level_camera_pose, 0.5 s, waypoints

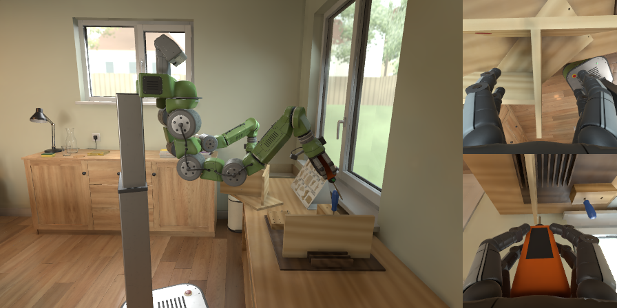R 373 274 993, 55 83 1, -1 -1 100, 29, tips 19 -22 144, 18 23 145, -18 26 146, -18 -25 145. L 135 410 1632, 3 100 3, -28 3 -96, 125, tips 18 70 147, 18 -71 147, -18 -71 147, -18 71 147. Base. Camera 1362, 0 20 98, 100 -1 0
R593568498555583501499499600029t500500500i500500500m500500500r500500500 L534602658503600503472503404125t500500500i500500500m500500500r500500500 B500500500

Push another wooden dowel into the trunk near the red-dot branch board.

R593568498555583501499499600014t499534483i501451468m501449469r501550469 L539600644503600502445503417089t500485499i500524499m500523499r500477499
